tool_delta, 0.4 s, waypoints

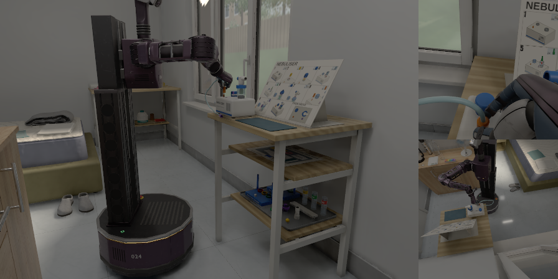R 77 106 1501, -8 82 57, 99 -1 15, 2, tips 13 29 104, 14 50 105, 6 38 53, -9 36 47, -18 35 43. Base. Camera 1024, 0 25 97, 100 1 0

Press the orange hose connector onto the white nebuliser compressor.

R494498510500501500498t504525489i505474486m500500500r500500500l500500500 B500500500
